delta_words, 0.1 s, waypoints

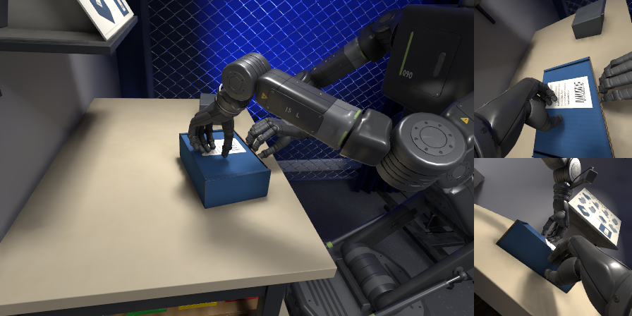R 82 386 696, -69 69 -23, -61 -72 -33, 16, tips 15 31 125, 21 62 126, 4 62 125, -12 62 122, -28 65 109. L -21 341 623, 9 100 2, 74 -5 -67, 30, tips 15 -24 124, 21 -69 125, 4 -68 125, -13 -71 121, -27 -72 109. Base. Camera 1234, 4 50 86, 100 -8 0

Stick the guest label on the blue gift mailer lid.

R right 0 tipaway 0 open 1t500499500i500500500m501502500r500500500l500499500 L left 6 down 8 near 7 cw 1 close 1t500500500i500500500m500499500l500499500 B500500500
